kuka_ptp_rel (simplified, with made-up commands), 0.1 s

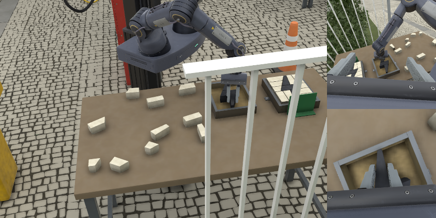R joints 4 59 17 92 -80 58 -52, 541 -189 53, 19 -36 -91, -88 -47 0, 26. L joints 17 -24 -3 132 60 67 57, 318 143 433, 48 -83 -28, -88 -43 -22, 110. Torso joints 568. Base. Camera 1172 -1388 1052, -52 60 -61, 79 61 -7

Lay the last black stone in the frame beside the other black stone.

R: PTP_REL {A1 0.03, A2 0.07, A3 -0.06, A4 -0.02, A5 -0.06, A6 -0.08, A7 0.03}
R: GRIP(36.8)
